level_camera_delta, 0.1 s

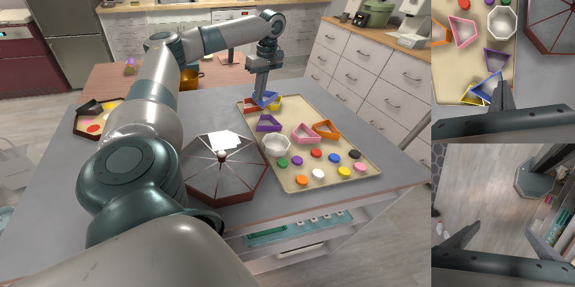R 523 243 -251, 0 100 0, -47 0 88, 128. L 170 423 700, 0 100 0, -92 0 -39, 2. Base. Head 62 44. Camera 537, 0 70 72, 100 0 0

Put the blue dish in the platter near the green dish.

R500500500 L417500513500464500501 B500500500
